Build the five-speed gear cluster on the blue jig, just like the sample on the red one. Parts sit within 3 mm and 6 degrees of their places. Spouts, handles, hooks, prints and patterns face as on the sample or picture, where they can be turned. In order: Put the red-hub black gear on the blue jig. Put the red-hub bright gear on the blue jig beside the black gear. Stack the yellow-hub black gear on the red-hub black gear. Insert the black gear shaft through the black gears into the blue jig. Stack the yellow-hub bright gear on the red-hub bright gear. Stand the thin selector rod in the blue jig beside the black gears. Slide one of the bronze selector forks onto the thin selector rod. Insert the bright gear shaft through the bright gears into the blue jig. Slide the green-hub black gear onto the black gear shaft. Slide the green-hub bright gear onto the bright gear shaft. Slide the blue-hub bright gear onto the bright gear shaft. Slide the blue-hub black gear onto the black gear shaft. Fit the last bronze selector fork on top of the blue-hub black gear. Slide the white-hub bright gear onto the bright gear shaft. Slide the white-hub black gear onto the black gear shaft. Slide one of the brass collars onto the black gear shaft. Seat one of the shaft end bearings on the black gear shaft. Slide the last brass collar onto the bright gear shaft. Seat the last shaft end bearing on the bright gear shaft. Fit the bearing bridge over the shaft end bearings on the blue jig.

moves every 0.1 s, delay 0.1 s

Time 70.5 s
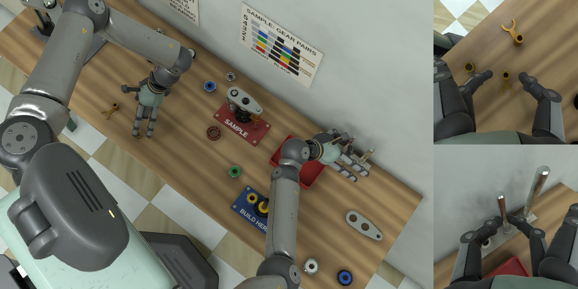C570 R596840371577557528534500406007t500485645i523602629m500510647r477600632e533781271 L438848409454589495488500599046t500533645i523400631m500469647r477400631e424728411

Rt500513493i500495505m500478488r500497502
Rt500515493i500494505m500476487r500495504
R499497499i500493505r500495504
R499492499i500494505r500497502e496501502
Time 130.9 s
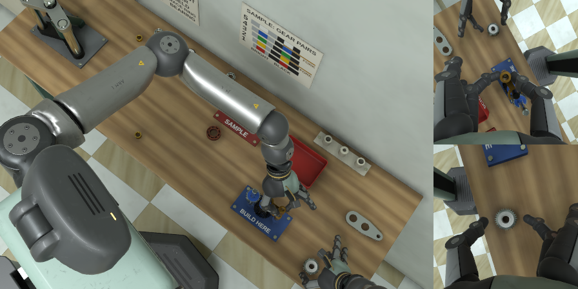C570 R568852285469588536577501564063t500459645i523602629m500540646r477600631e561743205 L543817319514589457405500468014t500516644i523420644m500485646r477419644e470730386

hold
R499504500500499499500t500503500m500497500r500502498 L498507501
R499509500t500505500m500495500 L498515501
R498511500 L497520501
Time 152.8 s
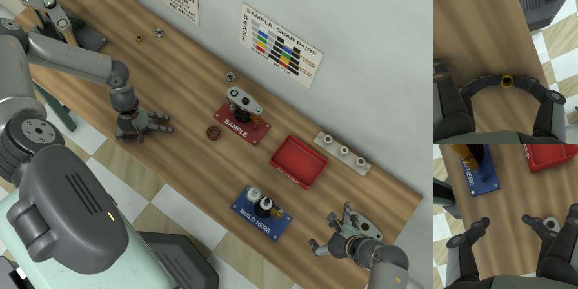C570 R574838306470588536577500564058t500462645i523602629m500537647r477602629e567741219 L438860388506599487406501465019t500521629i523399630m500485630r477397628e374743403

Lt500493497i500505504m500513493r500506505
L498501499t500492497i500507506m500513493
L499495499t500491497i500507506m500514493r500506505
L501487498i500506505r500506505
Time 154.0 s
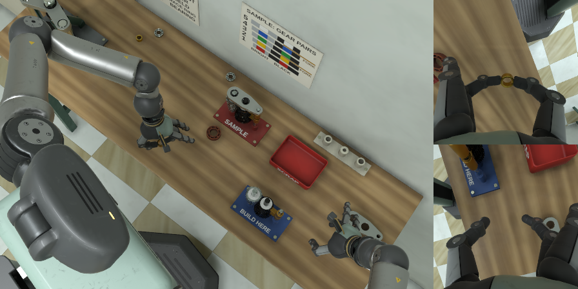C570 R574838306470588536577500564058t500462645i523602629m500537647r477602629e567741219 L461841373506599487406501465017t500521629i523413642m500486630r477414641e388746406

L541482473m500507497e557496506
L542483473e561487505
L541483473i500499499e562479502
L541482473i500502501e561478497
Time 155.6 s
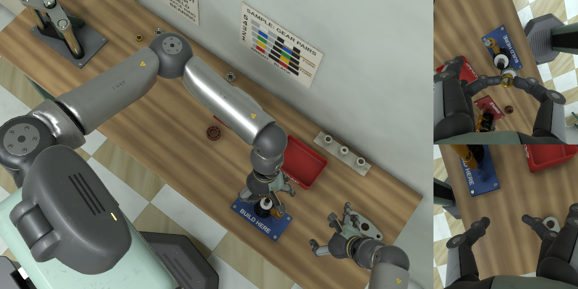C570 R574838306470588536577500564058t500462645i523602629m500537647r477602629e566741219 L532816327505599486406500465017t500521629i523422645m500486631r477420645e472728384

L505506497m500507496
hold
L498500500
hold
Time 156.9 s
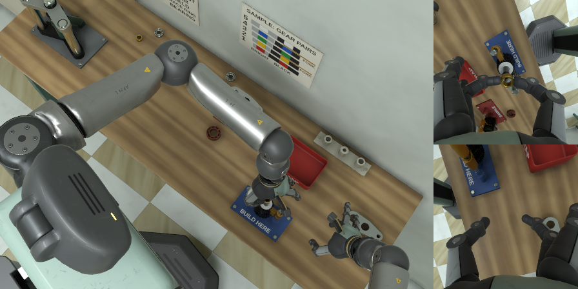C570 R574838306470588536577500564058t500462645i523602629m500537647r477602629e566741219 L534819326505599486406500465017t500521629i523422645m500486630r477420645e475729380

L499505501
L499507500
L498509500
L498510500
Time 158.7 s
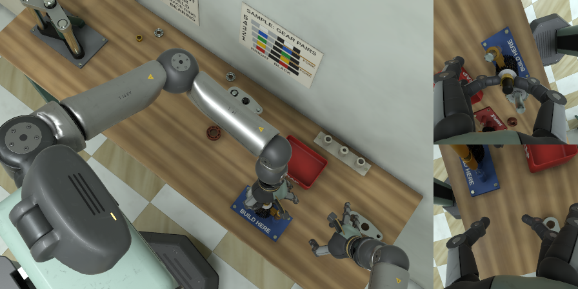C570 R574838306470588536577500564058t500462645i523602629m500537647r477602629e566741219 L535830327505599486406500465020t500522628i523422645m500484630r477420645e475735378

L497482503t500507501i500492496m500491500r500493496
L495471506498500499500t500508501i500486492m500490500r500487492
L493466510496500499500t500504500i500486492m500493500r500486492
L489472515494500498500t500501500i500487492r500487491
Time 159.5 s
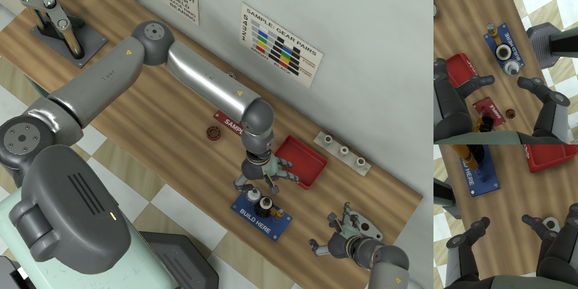C570 R574838306470588536577500564058t500462645i523602629m500537647r477602629e566741219 L526820339510596473406500465036t500528629i523400631m500474631r477399631e458732396

L477535527492500497500
L476533528492500497500
L477526527492500497500
L481517524493500497500
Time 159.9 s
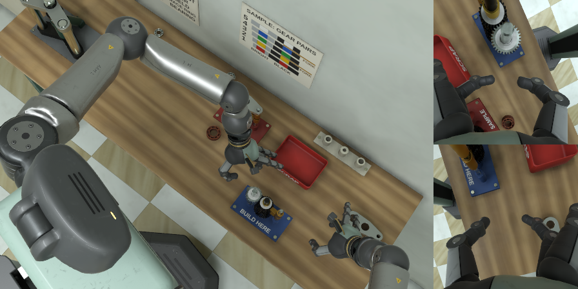C570 R574838306470588536577500564058t500462645i523602629m500537647r477602629e566741219 L518832349514592463406500465036t500528629i523397629m500474631r477398629e446739402

L486508518493500497500
L492502509
L497500502498500499500
hold
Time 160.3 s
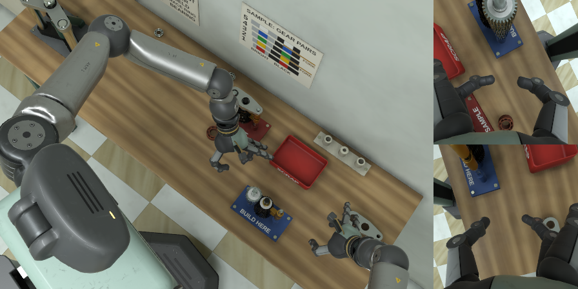C570 R574838306470588536577500564058t500462645i523602629m500537647r477602629e566741219 L514836355517588456406500465036t500528629i523397629m500474631r477398629e435743405

hold
hold
hold
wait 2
Re501502503 Le503499501
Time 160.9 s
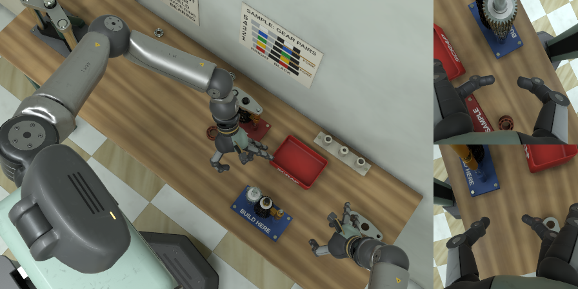C570 R574838306470588536577500564058t500462645i523602629m500537647r477602629e566741219 L514836355517588456406501465036t500528629i523397629m500474631r477398629e435743405

R499498499e501504501 Le502501501
Re501506500 Le501504502
R498498500e502507500 L499497500e500506502
Re502509500 Le500507502
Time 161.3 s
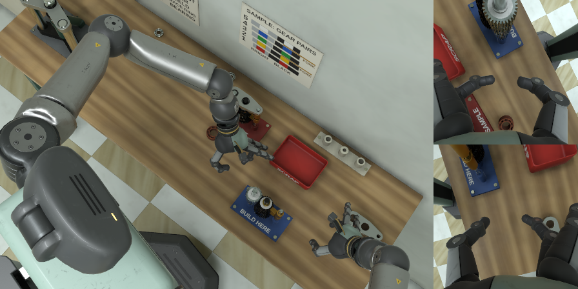C570 R574838306470588536577500564058t500462645i523602629m500537647r477602629e567742218 L514836355517588456406501465036t500528629i523397629m500474631r477398629e435743406

Re501510500 Le500508502
Re501511500 Le500509502
R499499499e502511499 Le500509502
Re502512499 Le500510502
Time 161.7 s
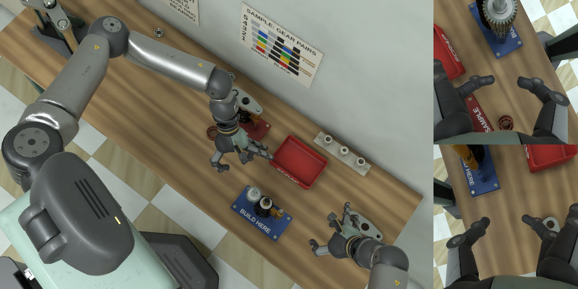C570 R574838306470588536577500564058t500462645i523602629m500537647r477602629e567746216 L514836355517588456406501465036t500528629i523397629m500474631r477398629e434747407

Re501512500 Le500511502
Re501511500 Le501509501
Re501510501 Le501509502
Re502511501 Le501509502
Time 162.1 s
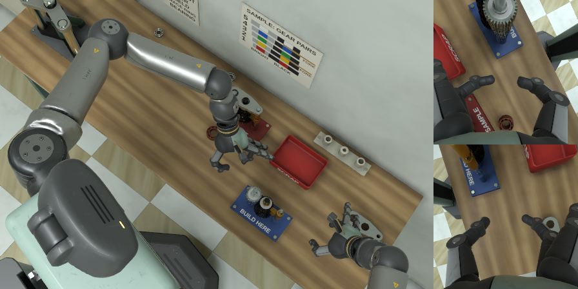C570 R574838306470588536577500564058t500462645i523602629m500537647r477602629e567751214 L514836355517588456406501465036t500528629i523397629m500474631r477398629e433751408

R498499499e501513500 L499499500e501510502
Re501513500 Le501510501
Re501511501 Le501509501
Re502510502 Le502509501
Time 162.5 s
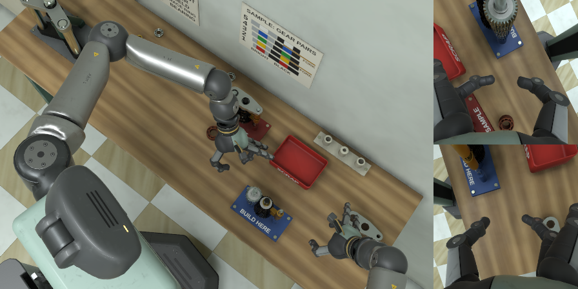C570 R574838306470588536577500564058t500462645i523602629m500537647r477602629e567756213 L514836355517588456406501465036t500528629i523397629m500474631r477398629e432755409

Re502512502 L499500500e501510501
Re501514502 Le500511501
R498499500e501512502 Le501510501
R498500500e501511502 Le501508501
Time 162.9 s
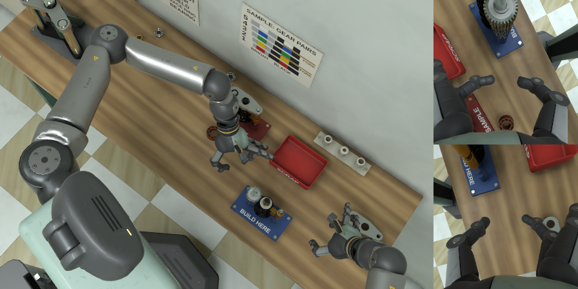C570 R574837306470588536577500564058t500462645i523602629m500537647r477602629e567762212 L514836355517588456406501465036t500528629i523397629m500474631r477398629e432760410

Re502511503 L499500500e501509501
Re501510503 Le501509501
R499499499e502508503 Le501506500
hold
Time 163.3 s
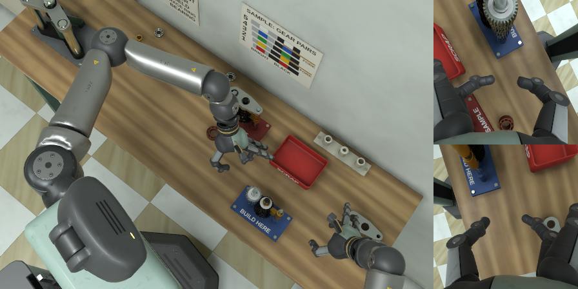C570 R574838306470588536577500564058t500462645i523602629m500537647r477602629e568765212 L514836355517588456406500465036t500528629i523397629m500474631r477398629e431763410

Re501503503 Le502502500
hold
hold
hold
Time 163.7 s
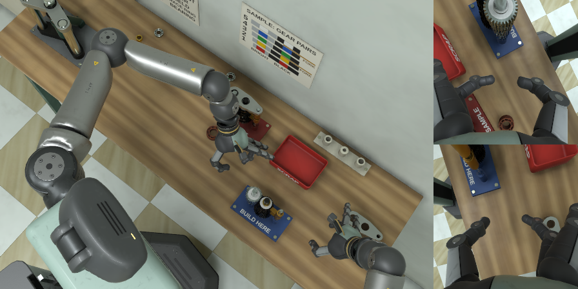C570 R574838306469588536577500564058t500462645i523602629m500537647r477602629e567766212 L514836355517588456406500465036t500528629i523397629m500474631r477398629e431764410

L493500508503505501500t500502500m500497500
L486500518505510501500t500504500m500495500
L478500528505511501500
R498500500 L470502535506511502500t500503500m500497500e485484505
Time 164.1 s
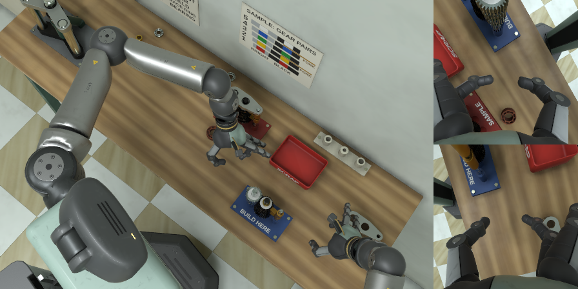C570 R574838306469588536577500564058t500462645i523602629m500537647r477602629e567766212 L509836362511591459403501476043t500531629i523398629m500470631r477398629e429761410

L465502539506512501500e480478504
L463502539506512501500e480477502
L462503538506511501500e478480502
L461504539506511501500e477480501
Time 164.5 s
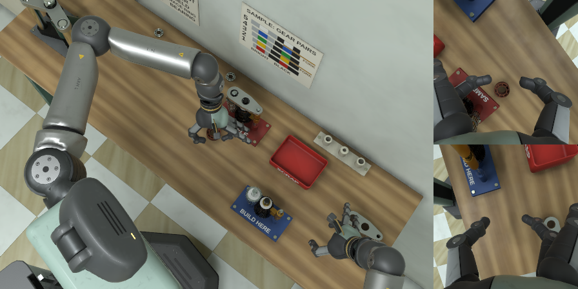C570 R574838306469588536577500564058t500462645i523602629m500537647r477602629e567767212 L495837377504594466400501491045t500532629i523398629m500469631r477398629e422754412

L462504538506512500500e478483500
L463504539506512500500e479490500
L464505541506511500500e479496500
L466505542506511500500e480499500
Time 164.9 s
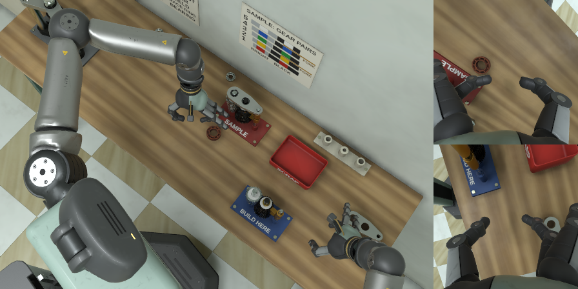C570 R574838306469588536577500564058t500462645i523602629m500537647r477602629e567767212 L479839395499596474400501509045t500532629i523398629m500469631r477398629e411747412

L469505544506512500500e483499500
L473504545506512499500e489498499
L477505547506512499500
L481504550507512499500
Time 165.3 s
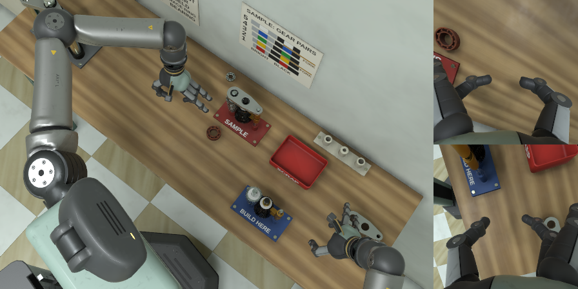C570 R573838306469588536577500564058t500462645i523602629m500537647r477602629e567767212 L466842415496598482403501526045t500532629i523398629m500469631r477398629e402746412

L484504550506511498500
L487505551506511498500
L489505552506512498500
L492504552506512497500
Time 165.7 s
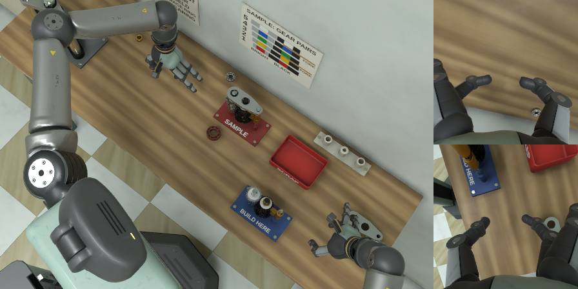C570 R573838306469588536577500564058t500462645i523602629m500537647r477602629e567767212 L460844437497600491409501542045t500532629i523398629m500469631r477398629e400747412

L492504552506512497500
L491505552506511497500
L489507552506512497500
L488509550506512497500e517516502
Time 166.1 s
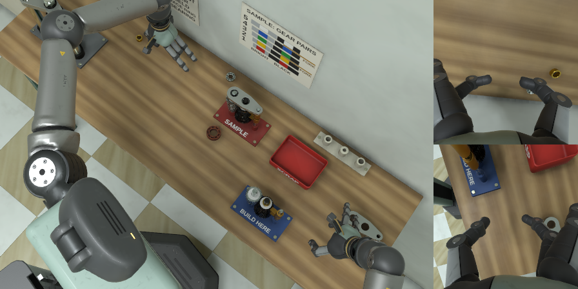C570 R574838306470588536577500564058t500462645i523602629m500537647r477602629e567767212 L456847464501600500419501559045t500532629i523398629m500469631r477398629e407750413

L487512546505512496500e518522502
L486515539505511496500e515524502
L488516527505511496500
L492515514505511496500
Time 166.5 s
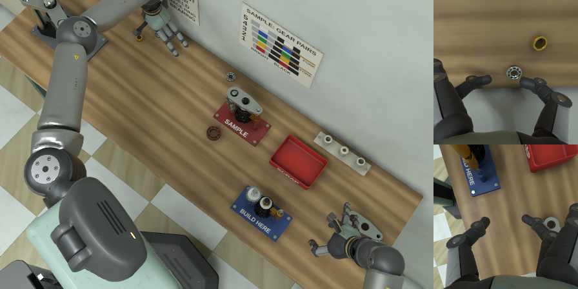C570 R574838306470588536577500564058t500462645i523602629m500537647r477602629e567767212 L451853480506600505429501571045t500532629i523398629m500469631r477398629e412757413

L496508505
L498502500501502499500
hold
hold
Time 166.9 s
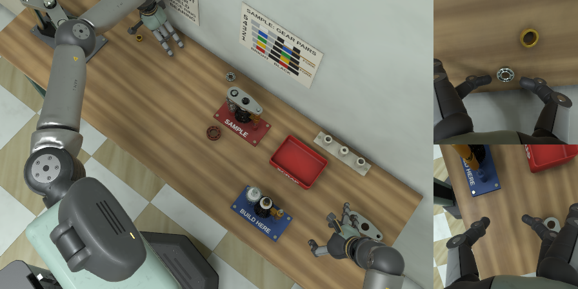C570 R573838306470588536577500564058t500462645i523602629m500537647r477602629e567767211 L449856483510599508436500577045t500532629i523398629m500469631r477398629e410760413

hold
hold
L500498498
L501498497
R500499499
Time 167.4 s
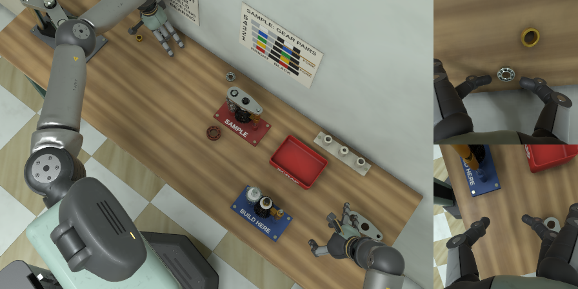C570 R573838306469588536577500564058t500462645i523602629m500537647r477602629e567767212 L450856483510599508436500576045t500532629i523398629m500469631r477398629e410760413

hold
hold
L499505499t500496500m500502500
L499511499t500493500m500505500
L499512499t500493500
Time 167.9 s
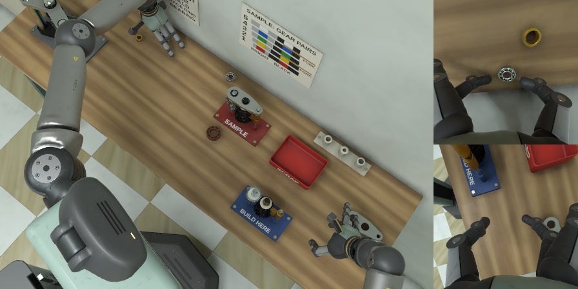C570 R574838306469588536577500564058t500462645i523602629m500537647r477602629e567767212 L450857483510599508436500576044t500532629i523398629m500469631r477398629e410760413

L499509499m500505500
Lt500497500m500505500
hold
Lt500498500m500504501
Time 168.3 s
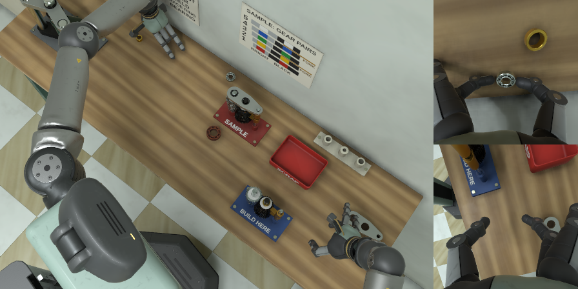C570 R574838306470588536577500564058t500462645i523602629m500537647r477602629e568767212 L450860482510599508436501577033t500525629i523397629m500475630r477398629e412762413

Lm500504501
Lt500502500m500500501
L498503499501500500500t500499499i500503502m500505498r500501501
Lt500495498i500506505m500511496r500504504
Lt500492497m500514494r500508506
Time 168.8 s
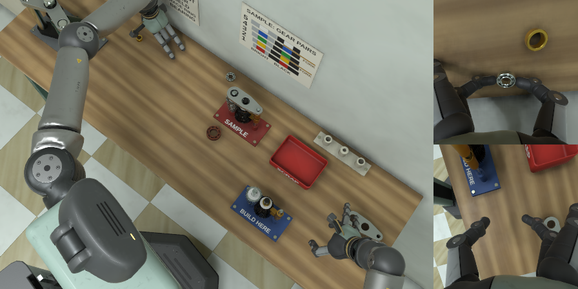C570 R574838306469588536577500564058t500462645i523602629m500537647r477602629e568767212 L450860482510599508436501577029t500525628i523397629m500478629r477398630e411762413

Lm500512495r500507506
L498501499t500491497m500513495r500506505
L499495498r500506505
L500487496t500490497i500506505m500514494r500507505
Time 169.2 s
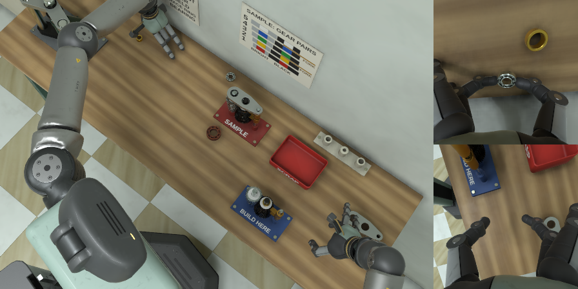C570 R574838306469588536577500564058t500462645i523602629m500537647r477602629e568767212 L450860482511599508436501577026t500524628i523397629m500480629r477403634e411762413

L505478487501502501500i500506505r500506504
L511471475500504500500i500506505
L518471464500505500500i500506505r500503502
L522475457500505500500i500507505r500504502
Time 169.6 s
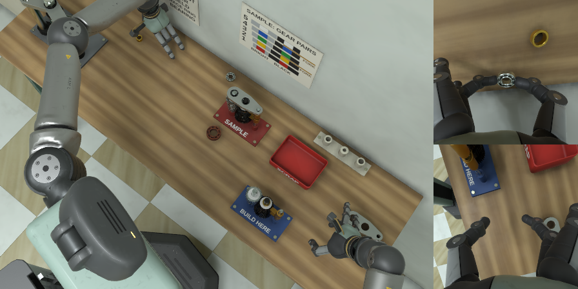C570 R574838306469588536577500564058t500462645i523602629m500537647r477602629e567767212 L453852477511599508438501578026t500523628i523404635m500480630r477411640e404757413

L524479454500505500500i500507504
L524482453500505500500e492489498
L525484453500506500500i500505503r500504502e500490499
L525485453499506500500i500506503r500504502e503491499
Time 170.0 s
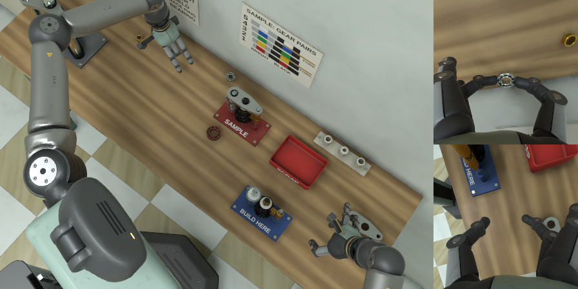C570 R574838306469588536577500564058t500462645i523602629m500537647r477602629e568767212 L463843458511599508444500583026t500523628i523413641m500480630r477415642e396751412

L525485451499505500500
L524486452499505500500i500504502r500503501
L524485453499506500500i500504502r500503501
L525485452499506500500
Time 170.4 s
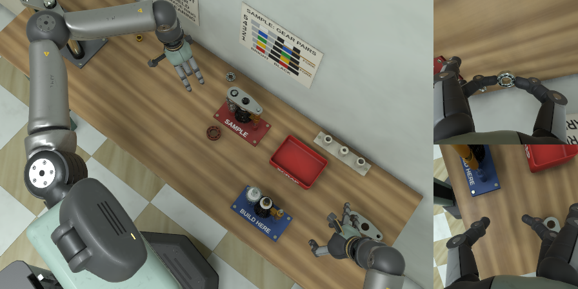C570 R574838306469588536577500564058t500462645i523602629m500537647r477602629e568767212 L474837438511599507451500587026t500523628i523418643m500480630r477419644e397748412

L525485453500505500500e521489500
L524486454500505500500e524481498
L525485452499506500500e527480497
L524486452499506500500e529485496
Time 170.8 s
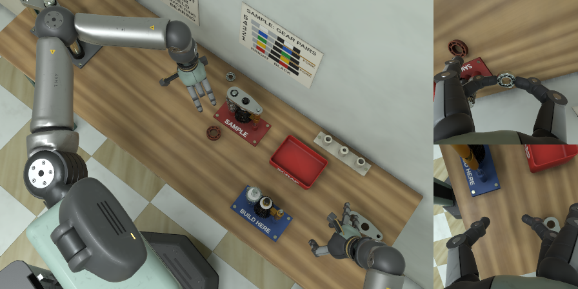C570 R574838306469588536577500564058t500462645i523602629m500537647r477602629e568767212 L485831417512599506458499591026t500523628i523421645m500480630r477421645e405742411

L524485453500506500500e531483494
L524485453500505500500e533478491
L525485453499505500500e535480489
L524486453499506500500e535486489
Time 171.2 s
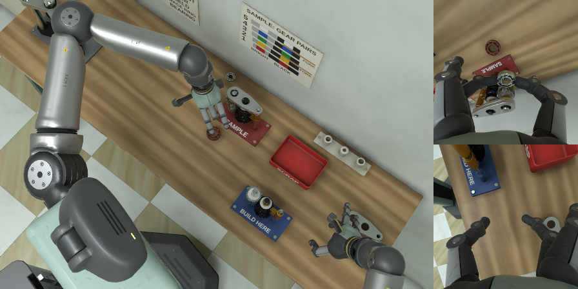C570 R574838306469588536577500564058t500462645i523602629m500537647r477602629e568767212 L497824394512599505467499594026t500523628i523421645m500480630r477421645e421732407

L524485453500506500500e536488487
L524485453500505500500e537489485
L524486453499505500500e537489483
L524485453499506499500e536489481
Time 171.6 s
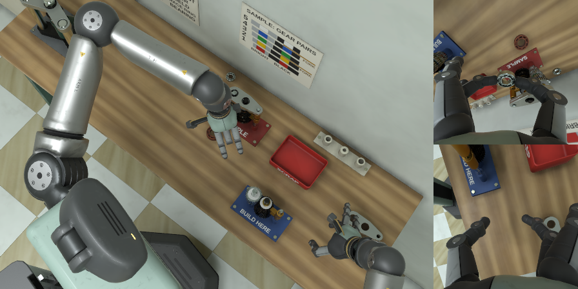C570 R574838306469588536577500564058t500462645i523602629m500537647r477602629e568767212 L508818374512599504475499597026t500523628i523421645m500480630r477421645e437727401

L524485454500506499500e536488477
L524486454500505500500e535481470
L524486453499505500500e534481467
L524487453499506499500e532488468
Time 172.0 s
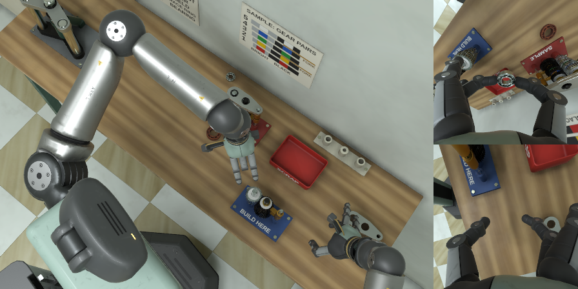C570 R574838306469588536577500564058t500462645i523602629m500537647r477602629e568767212 L519812353512599503483499599026t500523628i523421645m500480630r477421645e452719388

L524492453500506499500e534495468
L524498454500506500500e534500467
L520508460500505500500e531506471
L516516467499505499500e526511478
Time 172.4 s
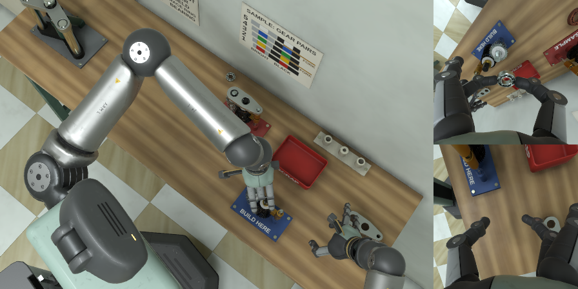C570 R574838306469588536577500564058t500462645i523602629m500537647r477602629e568767212 L529810335512599502491499600026t500523628i523421645m500480630r477421645e463717378

L509520481499506499500
L503519492500505500500
L500511498500503499500
L498503500
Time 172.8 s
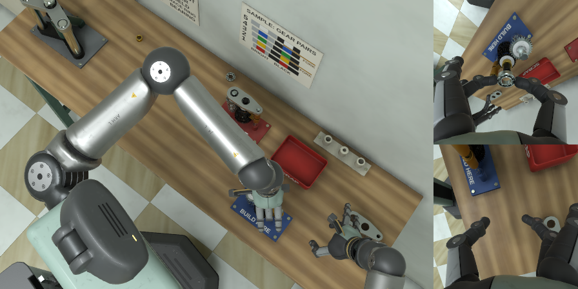C570 R574838306469588536577500564058t500462645i523602629m500537647r477602629e568767212 L534818325512599501498500600026t500523628i523421645m500480630r477421645e472722371

hold
hold
hold
hold
L498500501
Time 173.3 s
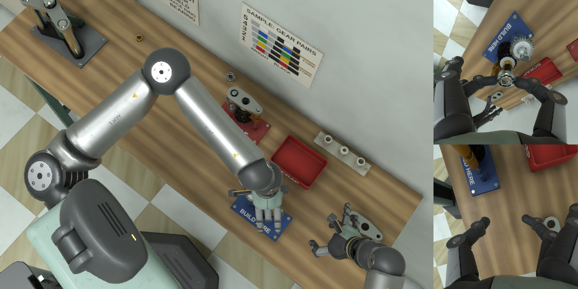C570 R574838306469588536577500564058t500462645i523602629m500537647r477602629e568767212 L534819325513599500500500600026t500523628i523421645m500480630r477421645e472722371

L498500502
hold
hold
hold
L499502500
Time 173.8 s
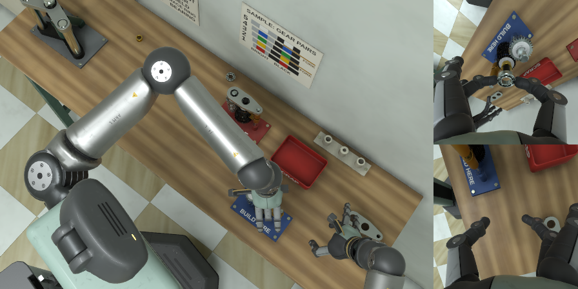C570 R574838306469588536577500564058t500462645i523602629m500537647r477602629e568767212 L534819326513599500500500600026t500523628i523421645m500480630r477421645e472723372

L499506500
L498508500
L498507500
L498506500
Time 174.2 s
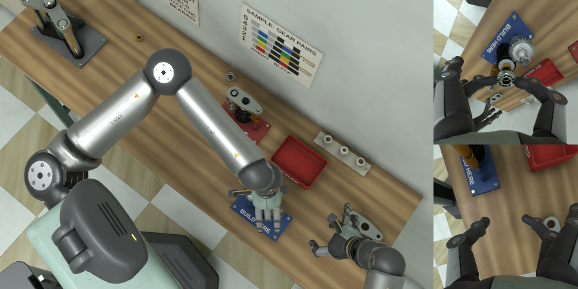C570 R574838306469588536577500564058t500462645i523602629m500537647r477602629e568767212 L534822326513599500500500600026t500523628i523421645m500480630r477421645e472724372

L499506500
hold
hold
L498500500500500501500
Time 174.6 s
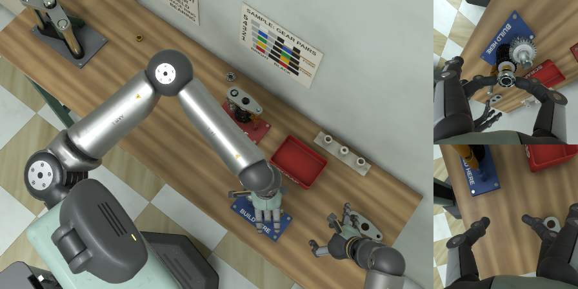C570 R574838306469588536577500564058t500462645i523602629m500537647r477602629e568767212 L534824326513599500500500600026t500523628i523421645m500480630r477421645e473725372

hold
L498500500500500500500
Lt500494498i500501500m500512495r500501500
Lt500498499m500504498
